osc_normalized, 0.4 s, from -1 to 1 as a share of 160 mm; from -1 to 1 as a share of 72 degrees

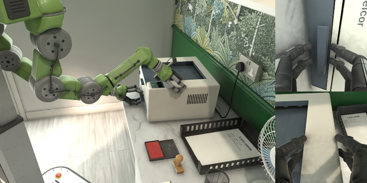R 577 -480 212, 48 -57 -66, -77 -64 0, 58, tips 18 -38 146, 18 37 146, -18 43 147, -18 -43 146. L 573 -240 50, 61 -73 -30, 20 -23 95, 36, tips 18 26 146, 18 -26 147, -18 -26 147, -18 26 147. Camera -368 -858 791, 70 47 -53, 56 -83 0

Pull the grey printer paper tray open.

[-0.003, 0.001, -0.002, 0.000, 0.000, 0.000, 0.37, 0.000, 0.054, -0.007, 0.000, -0.076, -0.018, 0.000, -0.075, -0.018, 0.000, 0.075, -0.019, 0.000, 0.000, 0.000, 0.000, 0.000, 0.000, 0.59, 0.000, -0.034, -0.003, 0.000, 0.039, 0.000, 0.000, 0.039, 0.000, 0.000, -0.039, -0.001]
